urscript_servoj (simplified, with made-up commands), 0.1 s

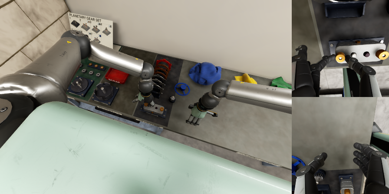R joints 80 37 -116 106 -60 -16 -24, 435 -185 930, 0 0 -100, -100 -1 0, 70, tips 0 -45 145, 23 43 147, 0 43 147, -23 43 147. L joints 76 30 -110 106 -66 -20 -114, 418 124 931, 1 -1 -100, -14 -99 0, 21, tips 0 20 145, 23 -89 140, 0 -18 146, -23 -89 140. Torso joints 930. Base. Head 19 62. Camera 117 21 1637, 44 15 -88, 33 -95 0
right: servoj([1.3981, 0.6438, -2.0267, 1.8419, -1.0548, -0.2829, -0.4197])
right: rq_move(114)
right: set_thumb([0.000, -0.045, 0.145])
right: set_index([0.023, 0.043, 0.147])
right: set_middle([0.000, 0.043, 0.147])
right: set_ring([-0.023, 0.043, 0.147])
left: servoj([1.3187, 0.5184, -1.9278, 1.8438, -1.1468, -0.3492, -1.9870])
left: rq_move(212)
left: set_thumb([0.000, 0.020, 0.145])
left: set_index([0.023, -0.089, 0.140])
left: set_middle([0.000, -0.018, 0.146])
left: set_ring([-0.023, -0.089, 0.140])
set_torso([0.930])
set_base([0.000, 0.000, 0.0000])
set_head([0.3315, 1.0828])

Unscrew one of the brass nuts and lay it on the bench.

right: servoj([1.3979, 0.6437, -2.0268, 1.8411, -1.0544, -0.2827, -0.4202])
right: rq_move(113)
right: set_thumb([0.000, -0.044, 0.145])
left: servoj([1.2704, 0.5301, -1.8579, 1.8305, -1.1987, -0.3691, -1.5563])
left: rq_move(243)
left: set_thumb([0.000, 0.013, 0.142])
left: set_index([0.023, -0.085, 0.143])
left: set_middle([0.000, -0.007, 0.142])
left: set_ring([-0.023, -0.085, 0.143])
set_base([0.000, 0.000, -0.0001])
